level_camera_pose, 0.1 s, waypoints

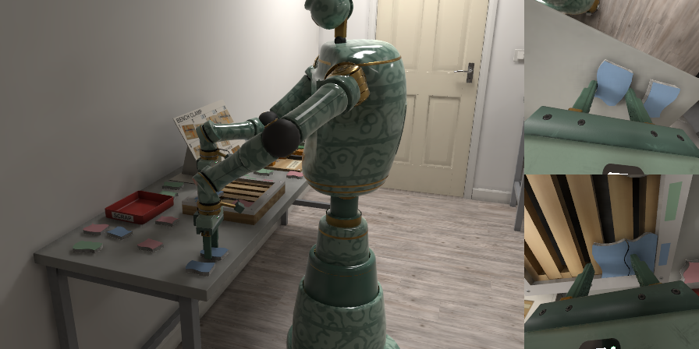R -191 646 1680, -1 100 2, -28 2 -96, 65. L -156 689 1304, -1 100 0, -21 0 -98, 52. Base. Camera 708, 0 33 94, 100 1 0
R452662670499600502472502404065 L461672576499600500479500402052 B500500500

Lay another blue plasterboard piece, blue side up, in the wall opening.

R452661670499600502470502405065 L461672576499600500478499402042
